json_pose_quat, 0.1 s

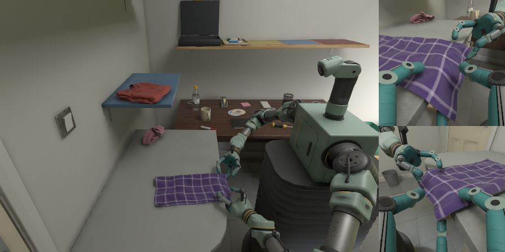R 395 -94 791, 35 91 -21, 79 -40 -46, 63, tips 0 -40 147, 34 19 147, -35 20 147. L 403 40 785, 45 -86 -22, -74 -50 44, 65, tips 0 39 146, 35 -20 147, -35 -21 146. Base. Camera 521 768 1543, 5 -88 -48, -100 -5 -2
{"right": {"position": [0.395, -0.094, 0.791], "rotation": [0.473, -0.728, -0.272, -0.415], "gripper": 0.063, "thumb": [0.000, -0.040, 0.147], "index": [0.034, 0.019, 0.147], "middle": [-0.035, 0.020, 0.147]}, "left": {"position": [0.403, 0.040, 0.785], "rotation": [0.439, 0.743, -0.237, 0.446], "gripper": 0.065, "thumb": [0.000, 0.039, 0.146], "index": [0.035, -0.020, 0.147], "middle": [-0.035, -0.021, 0.146]}, "base": [0.000, 0.000, 0.000]}

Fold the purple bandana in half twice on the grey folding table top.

{"right": {"position": [0.394, -0.093, 0.791], "gripper": 0.053, "thumb": [0.000, -0.034, 0.147], "index": [0.029, 0.017, 0.147], "middle": [-0.030, 0.017, 0.147]}, "left": {"position": [0.400, 0.037, 0.785], "gripper": 0.055, "thumb": [0.000, 0.034, 0.146], "index": [0.031, -0.017, 0.147], "middle": [-0.031, -0.018, 0.146]}}
